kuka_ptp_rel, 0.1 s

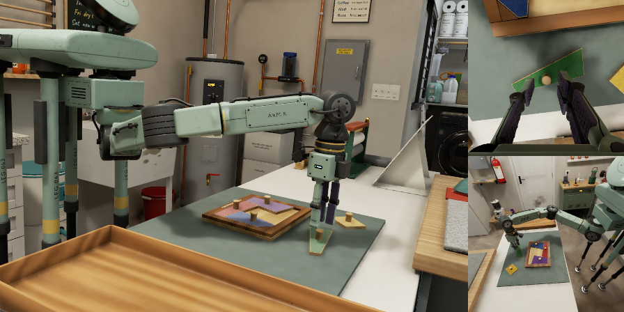R joints 38 104 -85 70 102 -100 45, 834 -17 71, -1 0 -100, 20 98 -1, 38. Torso joints 599. Base. Camera 1036 -868 360, -44 88 -19, 88 46 7

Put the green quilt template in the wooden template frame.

PTP_REL {A1 0.01, A2 -0.02, A3 -0.01, A4 -0.06, A5 -0.03, A6 0.00, A7 -0.07}
